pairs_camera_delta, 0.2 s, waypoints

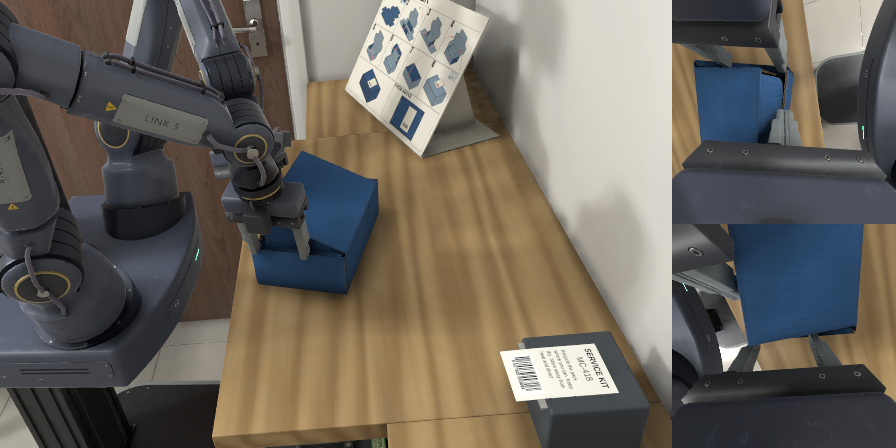R -87 36 975, 14 68 72, 96 8 -27, 70. L -118 -16 1044, 21 92 32, -93 8 37, 0. Base. Camera 1507, -8 -82 -56

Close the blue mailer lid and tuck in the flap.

R: position x=+0 y=+10 z=+6 rotation rx=-1.0 ry=-0.3 rz=-0.4 | L: position x=+2 y=+1 z=+1 rotation rx=+0.0 ry=+0.1 rz=-0.2 grip=+5 | base forward=+0 left=+0 turn_left=+0.0
